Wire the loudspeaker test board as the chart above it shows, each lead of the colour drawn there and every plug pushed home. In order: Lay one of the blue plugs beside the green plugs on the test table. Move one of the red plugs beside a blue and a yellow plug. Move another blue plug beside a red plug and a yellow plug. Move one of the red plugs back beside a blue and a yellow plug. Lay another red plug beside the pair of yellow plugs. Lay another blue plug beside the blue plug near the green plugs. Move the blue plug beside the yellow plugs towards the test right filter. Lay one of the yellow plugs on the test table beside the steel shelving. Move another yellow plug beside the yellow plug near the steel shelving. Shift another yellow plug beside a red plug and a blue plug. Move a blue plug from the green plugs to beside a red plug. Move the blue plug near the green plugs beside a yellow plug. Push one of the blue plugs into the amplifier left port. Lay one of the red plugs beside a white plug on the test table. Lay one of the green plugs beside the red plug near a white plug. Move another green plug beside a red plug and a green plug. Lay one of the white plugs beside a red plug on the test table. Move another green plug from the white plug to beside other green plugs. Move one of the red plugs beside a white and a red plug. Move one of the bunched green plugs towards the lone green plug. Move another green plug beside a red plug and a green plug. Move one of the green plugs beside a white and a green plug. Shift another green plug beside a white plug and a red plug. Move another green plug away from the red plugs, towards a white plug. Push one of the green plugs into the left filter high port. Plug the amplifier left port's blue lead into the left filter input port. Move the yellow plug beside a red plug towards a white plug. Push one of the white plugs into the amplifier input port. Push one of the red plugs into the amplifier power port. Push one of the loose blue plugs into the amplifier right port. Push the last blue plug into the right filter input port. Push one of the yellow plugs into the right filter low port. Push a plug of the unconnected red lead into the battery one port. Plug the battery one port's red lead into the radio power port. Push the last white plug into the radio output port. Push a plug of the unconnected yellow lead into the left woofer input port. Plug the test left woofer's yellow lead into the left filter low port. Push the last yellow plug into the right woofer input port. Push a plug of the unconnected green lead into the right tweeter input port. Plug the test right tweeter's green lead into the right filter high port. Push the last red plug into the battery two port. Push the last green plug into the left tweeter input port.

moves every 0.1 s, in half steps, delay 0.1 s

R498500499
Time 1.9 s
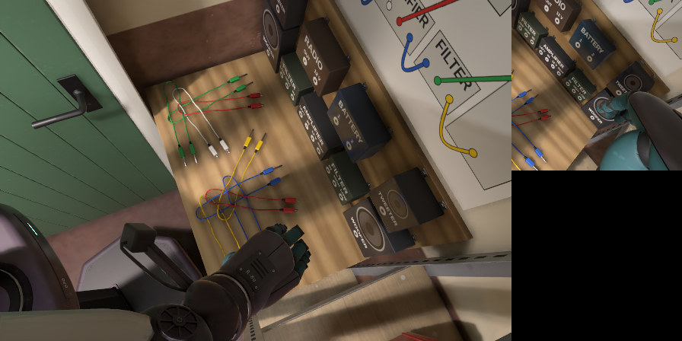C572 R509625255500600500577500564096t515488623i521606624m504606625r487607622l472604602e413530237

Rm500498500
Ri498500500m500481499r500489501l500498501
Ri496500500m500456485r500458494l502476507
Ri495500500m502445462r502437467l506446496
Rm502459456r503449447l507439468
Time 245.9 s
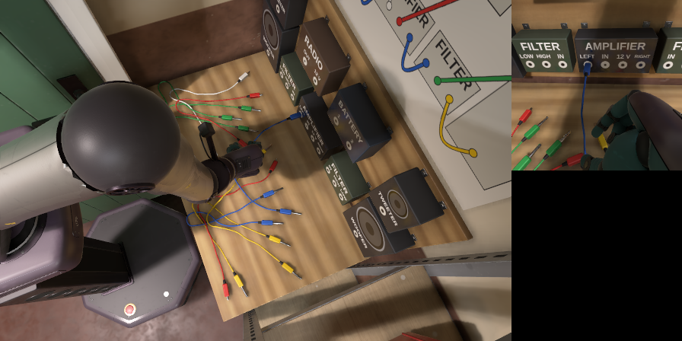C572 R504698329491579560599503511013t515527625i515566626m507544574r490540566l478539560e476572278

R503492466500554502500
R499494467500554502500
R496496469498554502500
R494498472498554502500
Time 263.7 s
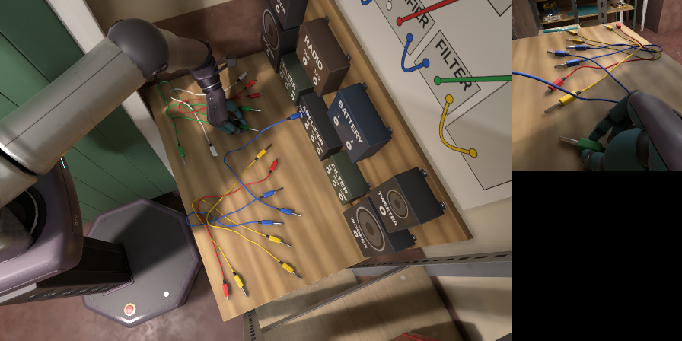C572 R502723354563576487480500402003t516533625i516558626m506543574r490540566l478539559e460616336

Rt501517493i503484493m500500497r500500497l501500497
Rt501522492i504480492
R498498498m500500497r500500497l501500497
R498494498t500514496i500486495m500500497r500500497l501500498
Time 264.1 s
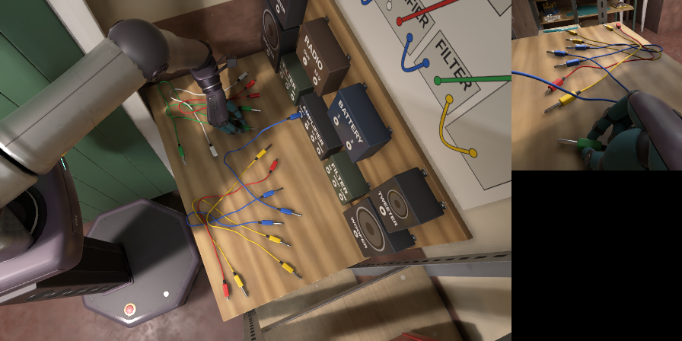C572 R502723354563576487480500402000t517535624i522557625m506544572r490540563l479539557e460616336

R496484497t501516495i495484493m500500497l501500498
R495474497t504517494i496481492m500500497r500500497l500500498
R494466499t505511496i499487495m500500497l500500498
R494466499t505508497i498491496m500500497r500501497l500500498
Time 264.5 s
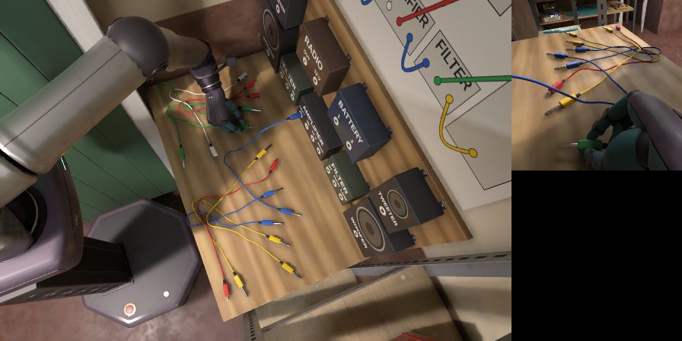C572 R502721354563576487480500402000t515535624i521557626m506544568r491540560l479539554e460615336

R496472499i496491496m500500497l500501498
Ri499492497m500500497
Rm500501498r499501498
hold
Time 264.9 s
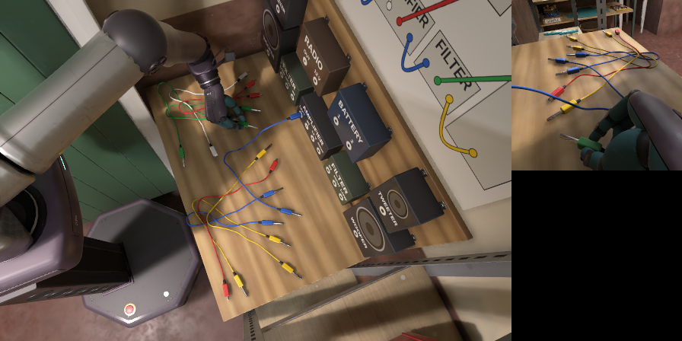C572 R501717354563576487480500402001t518534624i516557625m506544564r491541557l479540552e460611336

Rt500509497m500501499r499501499l500501499
hold
hold
R496484491500504500500r500502499l500501500
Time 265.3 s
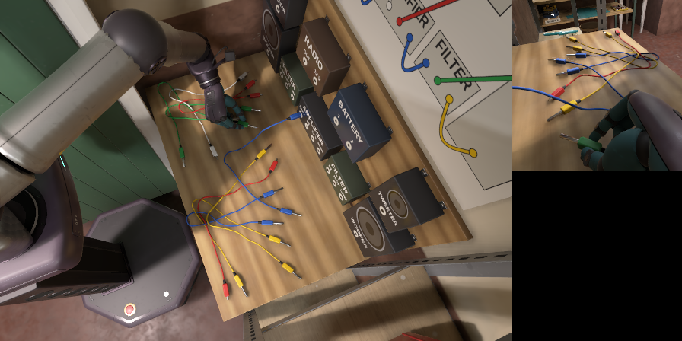C572 R501717354563576487480500402002t518534624i516558625m506545563r490542556l478541551e460611336

R490468481500508500500e499468496
R479440465502518500500
R465420450502528500500
R450412435500538500500
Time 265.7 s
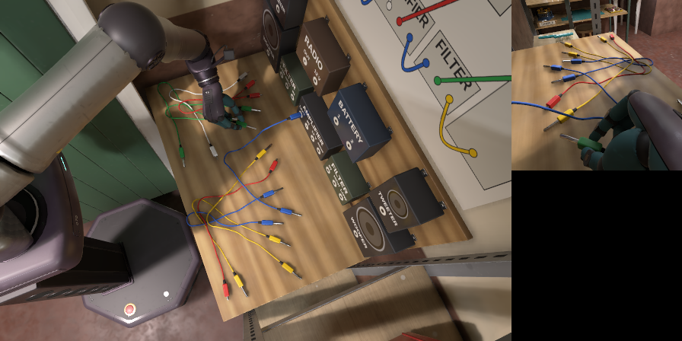C572 R499711351562576484475500403002t518534624i516558625m506545563r490543556l478542551e460607335

R436416423500544500500t499511497i502489496
R424428415500548500500t499513496i502487495
R414442411500552500500t500515495i503485494
R406456409500554500500t501517494i503483493
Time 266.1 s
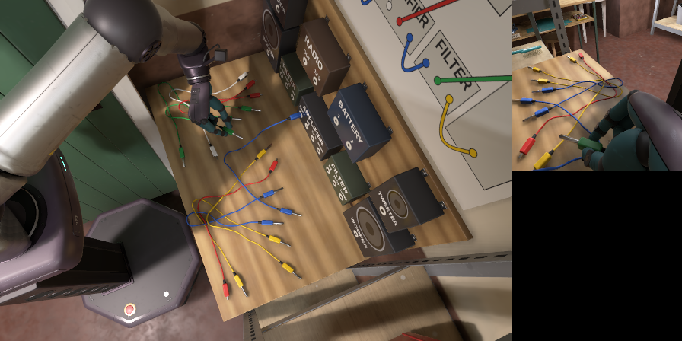C572 R490699339557577471454501411002t517534624i516557625m506545563r490543556l478542551e463593329

R404468409500554500500t501519493i503481492
R402482412500554500500t501520493
R401494416500554502500
R402512421500552502500i504481492
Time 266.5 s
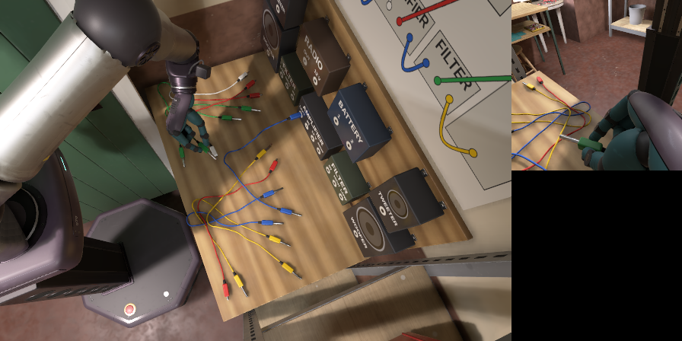C572 R475694325547576456431501427001t517535624i516557625m506545563r490543556l478542551e465585321

R406530423500550502500
R417558430500542500500
R436584436500532500500i499479491
R472604449500522500500t505519493
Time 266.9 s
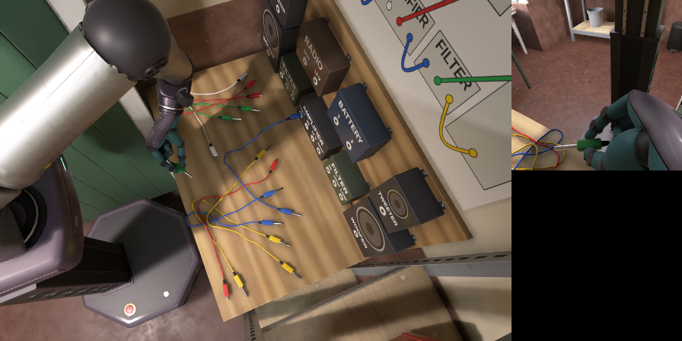C572 R460699313535576446415501447000t514536624i523557625m506545563r490543556l478542551e469584317

R508610463
R533600476
R544584483
R535560491
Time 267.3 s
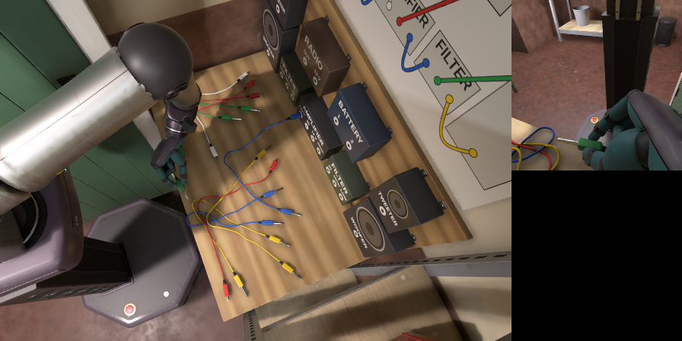C572 R461716308531576443412500453001t516535624i517557625m506545563r490543556l478542551e473597317

R524538495t503515495i502485494
R509520496t501505498i501495498
Rt500499500i500501500
R500502498t499497500i500503500
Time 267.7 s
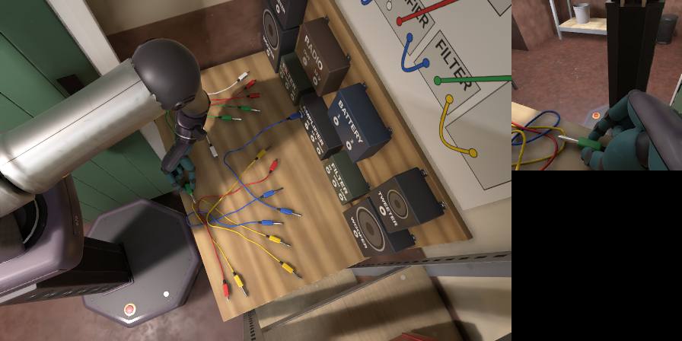C572 R465722307530576443412501453002t517534624i517558625m506545563r490543556l478542551e475604317

Rt499495500i499505500
Rt499493500i499508500m500499505r500498504l501498503
Rt499495500i499506500m500499504l500499503
Rt499498500i499503500m500499507r500498507l501498505
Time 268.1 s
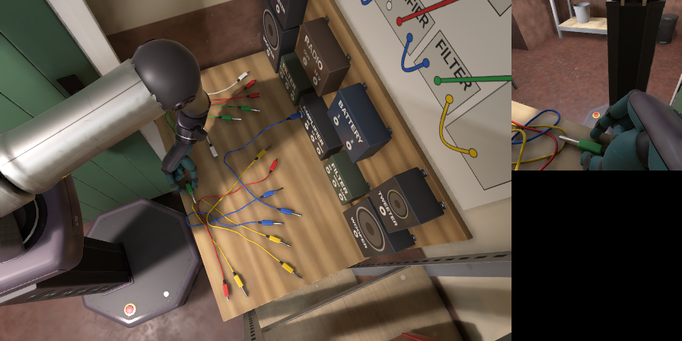C572 R465723307531576443412501453011t516528624i516565626m507544565r490542558l478541553e475605317

R498498498m500500504r500499504l500499503
R498490498m500501504r500500504
R498480500m500500502r500500502l500500502
R495458503m500500502r500500502e494466499
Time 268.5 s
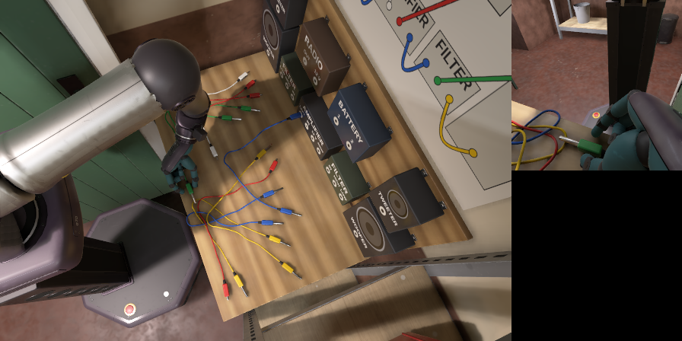C572 R465722307531576443412501453013t516527624i515566626m507544571r490541563l478539556e475604317

R494440507500502500500m500500502r500500502e491448496
R492434509m500500502l501500502
R494442509r500499501
R494460507m500500502
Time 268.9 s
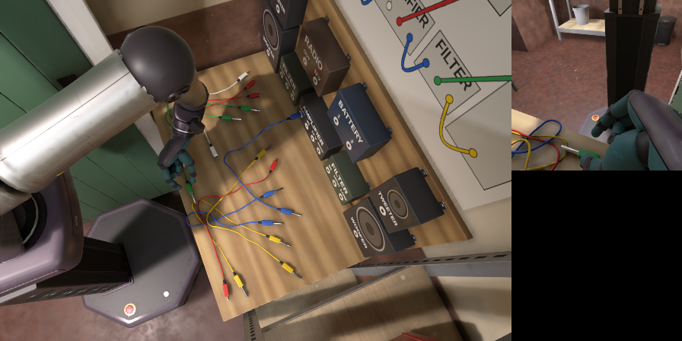C572 R464714309530577443411501454013t516527624i515566626m507544573r490541565l479539559e474598316

hold
hold
hold
hold
R498486498
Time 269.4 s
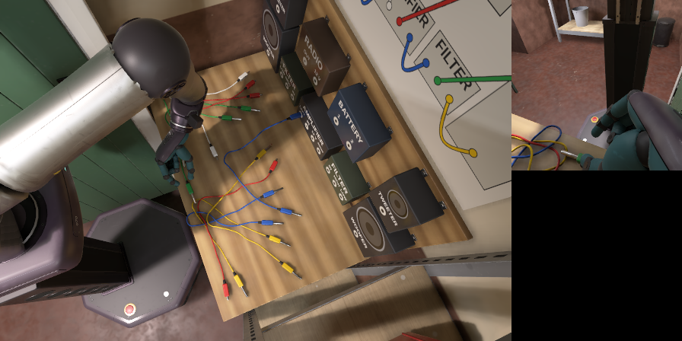C572 R463710309530576443411500454013t516527624i515566626m507544575r490540566l479539559e473594316

R498470498
R498442498
R498416498i500498500
R496396507502498500500i500499500
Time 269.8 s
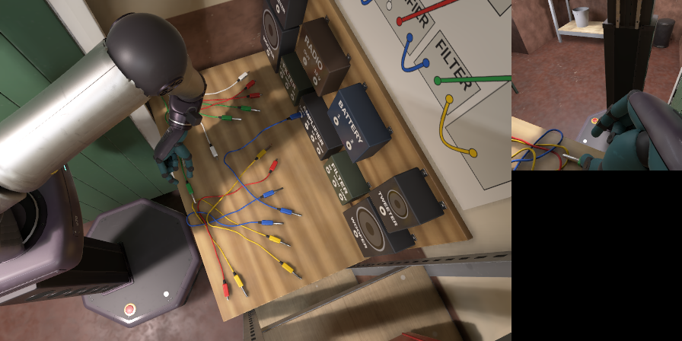C572 R463705310530577443411501454013t516527624i515566626m507544575r490540566l479539559e473591315

R492390521504496503500
R482404547505492505500
R475430572509490506500
R466466597511486506500
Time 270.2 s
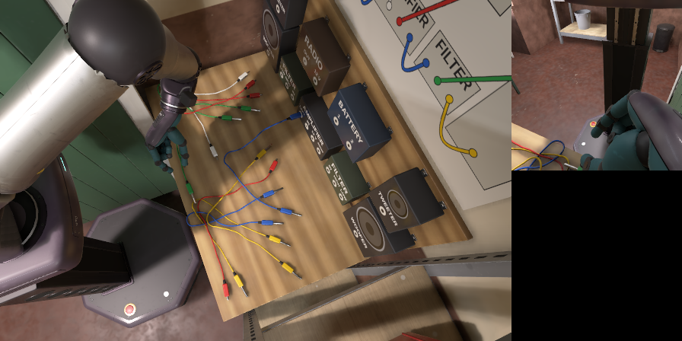C572 R462689314530578446413500452012t516527624i515565626m507544575r490540566l479539559e469578311

R461498608512484509500
R462536604512484509500
R466566593511486508500
R474586574509490504500
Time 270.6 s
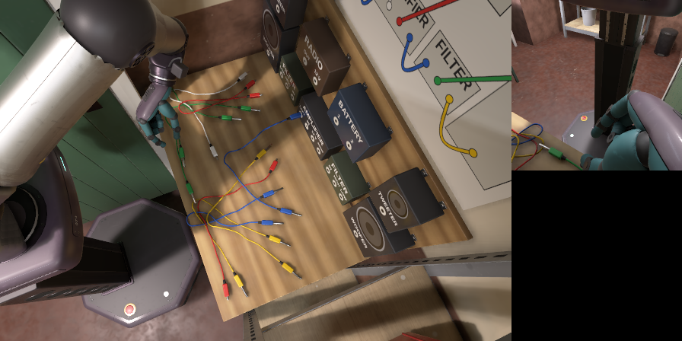C572 R457688329531582452416500445012t516527624i515565626m507544575r490540566l479539559e465579317

R480594555
R486580538
R489562522
R494536511
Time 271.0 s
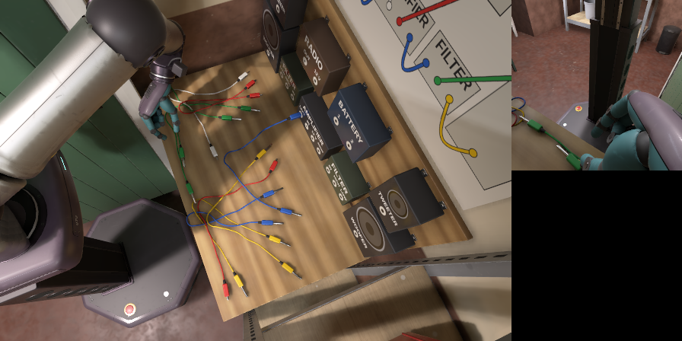C572 R454703340531584456419500442012t516527624i515565626m507544575r490540566l479539559e465592326

hold
R498506500
hold
hold
hold
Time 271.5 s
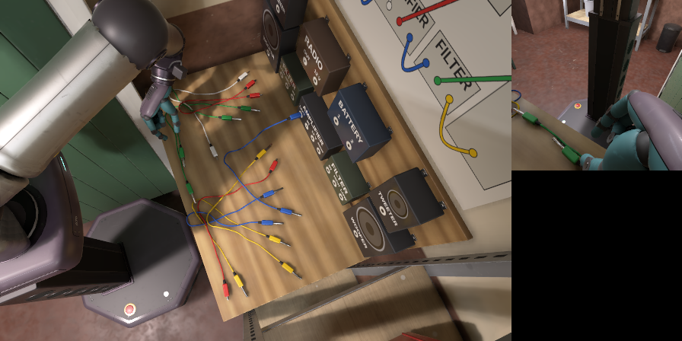C572 R453707341531585457419501442012t516527624i515565626m507544575r490540566l479539559e464596328

R501506494t500499500i500501500
R504514489i500502500
R511530478
R514542470t500499500
R517550467
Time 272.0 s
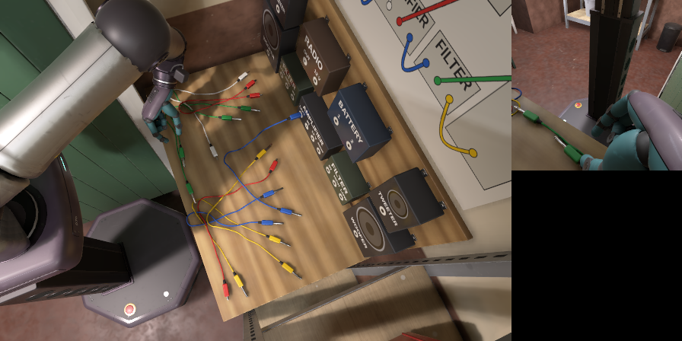C572 R454709340531585457419501442014t515526624i516567626m507544575r490540566l479539559e465597328

R517552469
R514548474
R510542480
R507536485
